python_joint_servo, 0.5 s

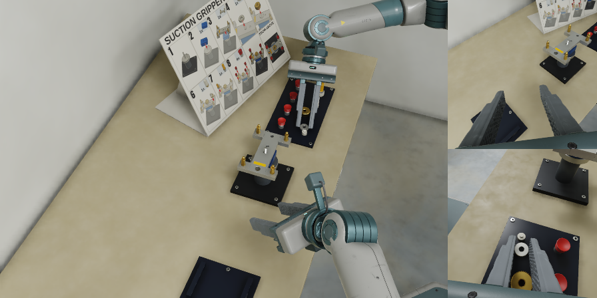R joints 73 51 -82 85 -57 69 -77, 621 -214 885, -12 69 -72, 99 17 0, 23. L joints 109 73 -98 131 -101 51 30, 581 263 1093, 60 -42 -68, -58 -81 0, 58. Torso joints 683. Base. Camera 428 942 2062, 23 -63 -75, -94 -35 1
right.servo_j([1.270, 0.886, -1.430, 1.481, -1.001, 1.203, -1.340])
right.gripper.move(0.023)
left.servo_j([1.898, 1.278, -1.718, 2.293, -1.768, 0.885, 0.519])
left.gripper.move(0.058)
torso.move(0.683)
base.move(0.000, 0.000, 0.000)

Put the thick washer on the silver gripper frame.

right.servo_j([1.381, 0.928, -1.438, 1.605, -1.007, 1.152, -1.119])
right.gripper.move(0.000)
left.servo_j([1.899, 1.277, -1.717, 2.295, -1.772, 0.888, 0.527])
